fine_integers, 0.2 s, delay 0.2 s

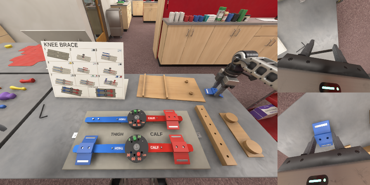R 513 -469 24, 0 0 -100, -96 27 0, 51. L 202 440 149, 0 0 -100, -91 42 0, 62. Base. Head 0 47. Camera 120 0 429, 68 0 -73, 0 -100 0
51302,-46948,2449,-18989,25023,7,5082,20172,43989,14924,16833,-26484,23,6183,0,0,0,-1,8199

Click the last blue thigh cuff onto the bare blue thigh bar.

51308,-46859,6971,-18982,25016,-6,4083,20172,43990,14924,16833,-26485,24,6183,3,-1,0,-3,8195
